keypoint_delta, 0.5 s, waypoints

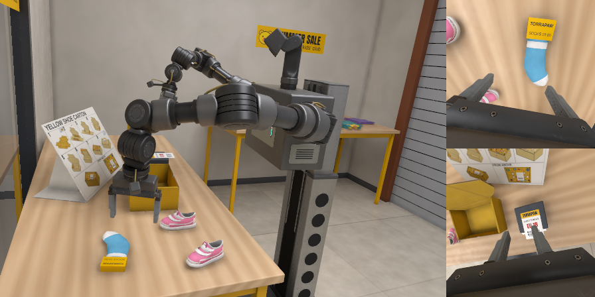R -250 303 1491, -20 95 -24, -29 18 94, 44. L -203 454 864, -3 99 11, -100 -3 1, 108. Base. Camera 550, 3 27 96, 100 -9 0

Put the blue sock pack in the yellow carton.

R499501499501500500501499501 L467518454503504486499495538 B500500500
